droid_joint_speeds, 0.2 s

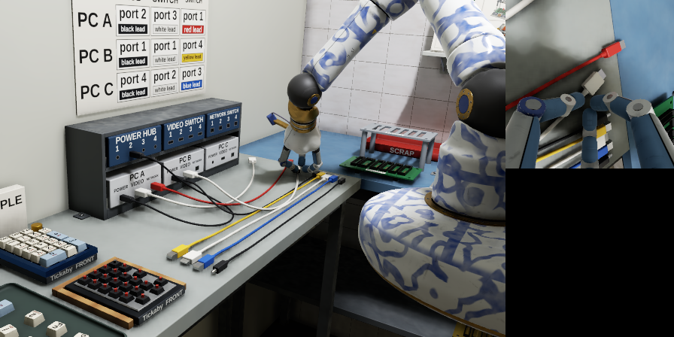R joints 51 47 42 118 80 -51 9, 500 -243 24, 22 -52 -83, -62 -73 29, 9, tips 0 -16 144, 8 5 142, -11 6 142. Torso joints 510. Base. Camera -35 862 383, 50 -82 -29, -84 -54 6

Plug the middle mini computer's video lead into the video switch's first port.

[0.45, 0.15, 0.35, -0.66, 1.50, 0.16, -1.77, 0.80, 0.000, -0.016, 0.010, 0.030, 0.017, 0.014, -0.026, 0.014, 0.013, 0.003, 0.000, 0.000, 0.00]
